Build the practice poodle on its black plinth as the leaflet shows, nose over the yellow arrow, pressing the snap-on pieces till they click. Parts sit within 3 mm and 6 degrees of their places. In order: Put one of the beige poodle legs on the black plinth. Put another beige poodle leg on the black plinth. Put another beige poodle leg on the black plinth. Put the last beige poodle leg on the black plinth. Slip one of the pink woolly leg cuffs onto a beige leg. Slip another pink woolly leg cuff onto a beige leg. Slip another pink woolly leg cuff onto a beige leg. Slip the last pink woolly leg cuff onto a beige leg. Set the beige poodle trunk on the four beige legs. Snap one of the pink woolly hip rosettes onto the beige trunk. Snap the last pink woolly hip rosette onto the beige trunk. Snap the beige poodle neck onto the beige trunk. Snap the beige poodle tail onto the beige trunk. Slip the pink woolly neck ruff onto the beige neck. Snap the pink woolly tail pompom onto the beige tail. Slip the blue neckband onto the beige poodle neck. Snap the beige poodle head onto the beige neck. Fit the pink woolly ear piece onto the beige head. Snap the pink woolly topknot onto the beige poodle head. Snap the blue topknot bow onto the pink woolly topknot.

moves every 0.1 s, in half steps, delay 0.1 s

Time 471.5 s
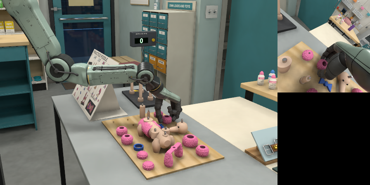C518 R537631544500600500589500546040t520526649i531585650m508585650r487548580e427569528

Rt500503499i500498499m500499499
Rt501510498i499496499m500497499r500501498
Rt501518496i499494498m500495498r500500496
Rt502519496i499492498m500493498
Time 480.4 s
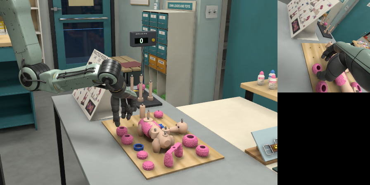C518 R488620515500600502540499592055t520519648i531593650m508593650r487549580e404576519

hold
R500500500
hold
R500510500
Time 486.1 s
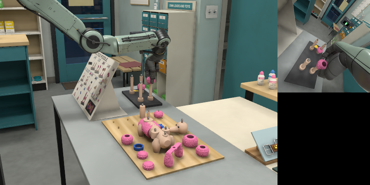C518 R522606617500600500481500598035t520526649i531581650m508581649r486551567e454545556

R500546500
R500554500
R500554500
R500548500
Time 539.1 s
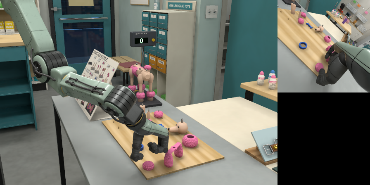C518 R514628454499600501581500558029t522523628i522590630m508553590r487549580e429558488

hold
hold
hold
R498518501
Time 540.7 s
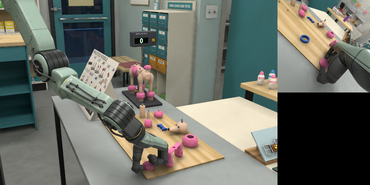C518 R514638454500600499581500558022t522527628i522585630m508553590r487549580e430557487

Ri500496501
Rt500499500i500500501
Rt500501499i500498499m500500498r500500498
Rm500500496r500500496
R500498500t501504499i501496499
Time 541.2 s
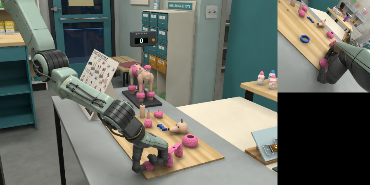C518 R514637454500600499581500558020t522528628i523582630m508553589r487549579e430557487

R499482503m500500496r500500496
R500466509500498500500m500500496r500500497
R499452536500492500500t500504499i500496499m500500496r500500497
R497446565500488500500m500500496r500501497
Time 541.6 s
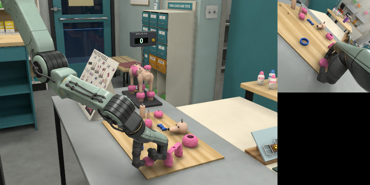C518 R514632455500600499581500559019t523529629i523582630m508553583r487549574e429559489

R497450591500484500500t500503499m500500496r500501497
R498456611503480501500
R496462618503478501500m500501498r500501498
R496466618503478501500
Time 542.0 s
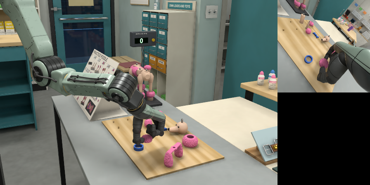C518 R513621477501600499572500569018t522530629i523582630m508553579r487550571e424565500

R495466621503476501500
R495466621503474501500
R495466621503474501500
R497466620503472501500
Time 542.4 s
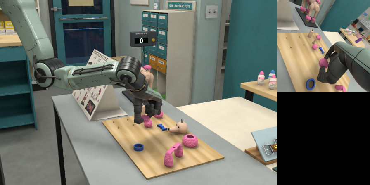C518 R512614503501600499558500581019t523530629i523582630m508554578r487551570e421569510

R497468620503472501500
R497466620503472501500
R495466619503472501500
R495466619503470501500
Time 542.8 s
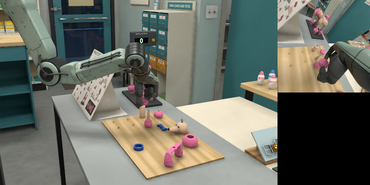C518 R511606529500600499540500592019t523530629i523582630m508554578r487551570e422570518

R497466620502470499500
R497466620502472499500
R497466620503472501500
R497464620503472501500
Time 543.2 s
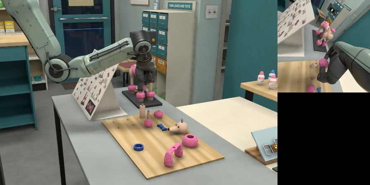C518 R510599555501600499519501598019t523530629i523582630m508554578r487551570e427569526

R495466619503474501500
R495466619503474501500
R497464620502474499500
R497464620502476499500
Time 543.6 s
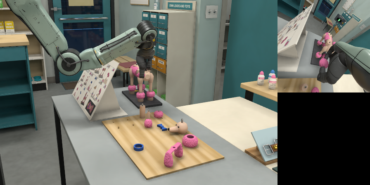C518 R509591581500600499498501600019t523530629i523582630m508554578r487551570e434564536

R495468619503478501500
R495474619503480501500
R497486609502484499500
R497502591502488499500
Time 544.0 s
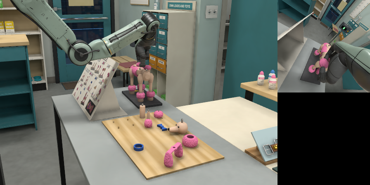C518 R508585607500600500482500598019t523530629i523582630m508554578r487551570e443557549

R499518560502490499500
R498526529502494499500
R500518511
hold
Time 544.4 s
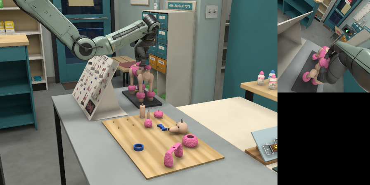C518 R508589619500600499476501597019t523530629i523582630m508554578r487551570e445553556

hold
hold
R502508499
R502516499
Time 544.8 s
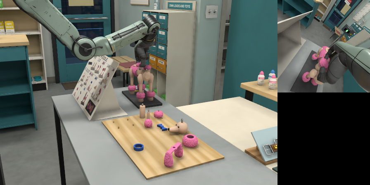C518 R508589619500600500476500597019t523530629i523582630m508554578r487551570e445553556

R502516499
R502514499
hold
hold
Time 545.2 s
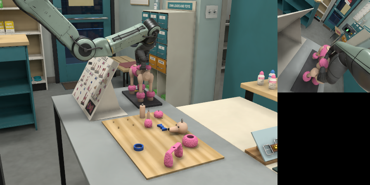C518 R509593619500600500476500597019t523530629i523582630m508554578r487551570e444554556

R500500500
hold
Rt499504499i501494498
R498506501t500507498i502491496
R498512501t500511497i502488495m500500499r500500499
R500516500r500501498
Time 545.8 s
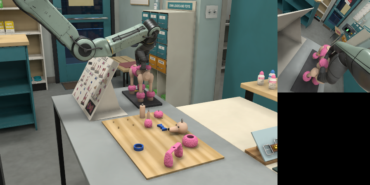C518 R509593619500600500476500597018t522530629i523581630m508554578r487551570e444554556

R499520498i502488496m500500498
R499524498
R500526500
R500526500
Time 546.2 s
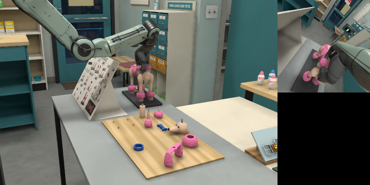C518 R509594619501600501476500597017t522531628i523581629m508554576r486551568e444554555

R500522500
R499510498
R499498498
R500498500t501511497i501489497
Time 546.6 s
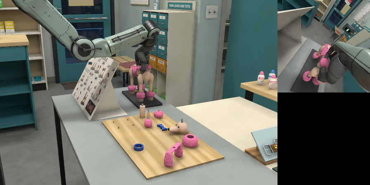C518 R509594619501600501476500597017t522531628i524581629m508554576r487552568e444554555

hold
hold
R500500500t501506498i501494498
Rt501500500i500499500
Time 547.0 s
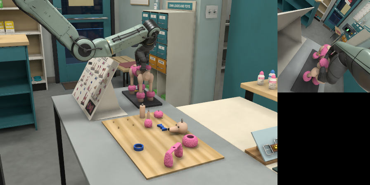C518 R509594619501600500476500597018t521531629i523581630m508554576r487552568e444554556

R500500500t500499500i501500500
Rt500499500i501500500
Rt500499500i500500499
Rt500498500i500501500
Rt500494501i499505500m500500501r500500501
R500492500t500492500i499508500m500499506r500498505
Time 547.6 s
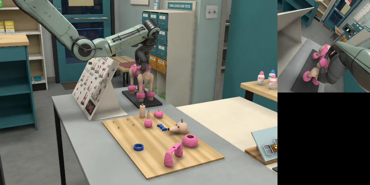C518 R509594619500600500476500597021t522529629i523583630m508554576r487552568e444554555

R500476500t500494499i499506500m500500507r500499506
R500460500t500498499m500500507r500499506
R500450500t500501500m500500507r500499506
R500452500m500499506r500498505
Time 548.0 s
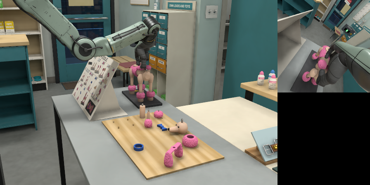C518 R509589619501600500476500597031t522521628i522590630m508553583r487550574e445553556

R500462500r500499504
R500476500m500500502
R500490500
hold
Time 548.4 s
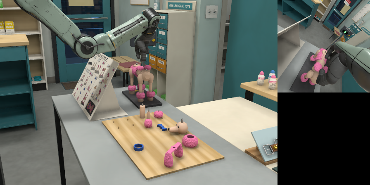C518 R509580619501600500476500597030t522523629i522590630m508552589r487549579e447551557

hold
Rt500500501i499501503m500500501
Rt501495509i500508512m499501514
Rt502483518i502521519m498512537
Rt502471517i504529515m499545555
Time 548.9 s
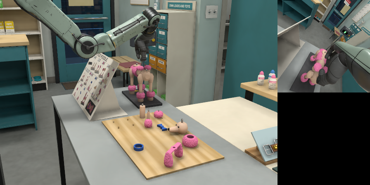C518 R509580619500600500476500597032t522522631i521593635m508552593r487549579e447551557

Rt499472510i506524507m501569545
Rt497481501i507512500m502552522
Rt496492499i505504500m502530503
Rt498497499m501513499
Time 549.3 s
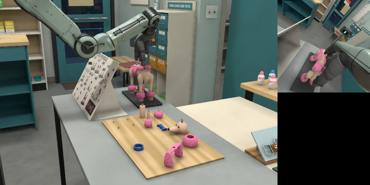C518 R509580619500600500476500597109t522490648i528624649m507613650r487549579e447551557

Ri501501500
R499498498t499506501i501496501m500497500
R500490491500502500500t499509501i500492501m500490500
R501480482500506500500t500512501i500490500m500487500
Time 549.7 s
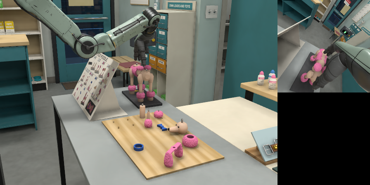C518 R508580619500600500476500597115t520489648i531624649m508624650r487549579e447551557

R501486464500510500500t500511500i500490500m500489500
R501502449500512500500t500511500i500490500m500489500
R501514445500512500500t500511500i500490500m500489500
R502520446500514500500t500511500i500489500m500489500
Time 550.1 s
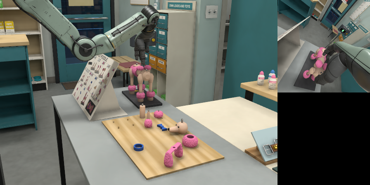C518 R509578611501600500483500599087t520503649i531611650m508609650r487549579e445554553

R502524446498516501500t500511500i500489500m500489500
R503524448498516501500t500511500i500489500m500489500
R501524449500518500500t500510500i500489500m500489500
R501526449500518500500t500509500i500489500m500489500
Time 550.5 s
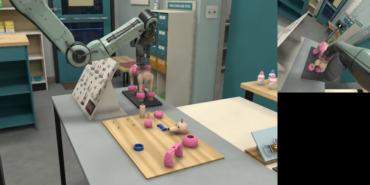C518 R509583599501600500495500600060t520516649i530597650m508595650r487549579e440559546

R503528448498518501500t500509500i500494500m500495500
R503528448498518501500t500502500i500495500m500496500
R501528449500518500500t500502500i500496500
R501526449500518500500i500498500m500499500
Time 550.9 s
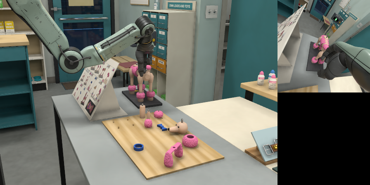C518 R510589588500600500509500600041t520526649i530587650m508585650r487549579e435564540

R501526449500518500500t500508499i500496499m500496499r500500499
R501528449500518500500t500502500i500499500m500499500r500500501
R502530451498518501500t500504500i500497500m500498500r500499500
R503532453498518501500t500498501i500501501m500502501r500500501
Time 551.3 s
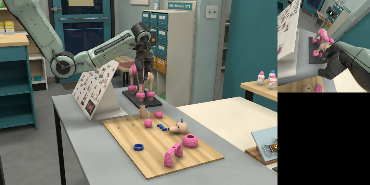C518 R510595576500600501523499597033t520530648i530583650m508582649r487549579e428568534

R501534453499516498500t500499500i500501500
R502534455499514498500
R502538460500514500500
R501542464500514500500
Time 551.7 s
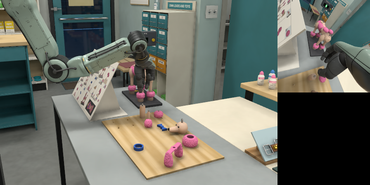C518 R510602566500600500535500594035t519529649i530584650m508584650r487549580e422570531

R499542474498510501500
R500536485497506499500
R500522496499504498500
hold
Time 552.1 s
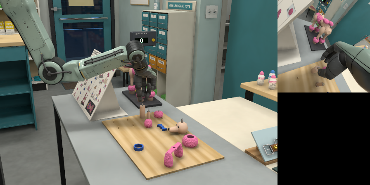C518 R510611560500600500542500591036t519529649i530584650m508584650r487549580e418572529

hold
R500498500
hold
R500506500
R499522498
